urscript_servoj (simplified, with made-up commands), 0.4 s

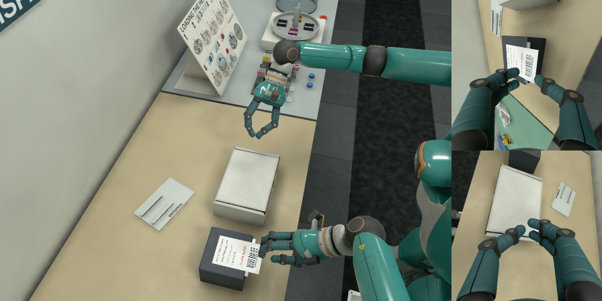R joints 65 43 -33 79 87 -76 21, 588 -100 158, 16 62 -77, 93 15 32, 3, tips 0 -10 146, 12 10 147, -12 10 146. L joints 72 77 -79 137 27 -73 95, 470 239 121, 71 3 -70, -70 -3 -71, 24, tips 0 21 146, 12 -20 146, -12 -20 146. Torso joints 472. Base. Camera 458 647 925, 19 -64 -75, -96 -28 0
right: servoj([1.1363, 0.7500, -0.5715, 1.3816, 1.5234, -1.3260, 0.3580])
right: rq_move(248)
right: set_thumb([0.000, -0.010, 0.146])
right: set_index([0.012, 0.010, 0.147])
right: set_middle([-0.012, 0.010, 0.146])
left: servoj([1.2650, 1.3440, -1.3738, 2.3952, 0.4692, -1.2702, 1.6620])
left: rq_move(207)
left: set_thumb([0.000, 0.021, 0.146])
left: set_index([0.012, -0.020, 0.146])
left: set_middle([-0.012, -0.020, 0.146])
set_torso([0.472])
set_base([0.000, 0.000, 0.0000])

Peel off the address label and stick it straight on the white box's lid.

right: servoj([1.1366, 0.7491, -0.5720, 1.3799, 1.5229, -1.3257, 0.3586])
right: rq_move(249)
right: set_thumb([0.000, -0.011, 0.146])
right: set_middle([-0.012, 0.011, 0.146])
left: servoj([1.2501, 1.3319, -1.3786, 2.3728, 0.4496, -1.2510, 1.6551])
left: rq_move(206)
left: set_thumb([0.000, 0.022, 0.146])
left: set_index([0.012, -0.020, 0.147])
left: set_middle([-0.012, -0.020, 0.147])
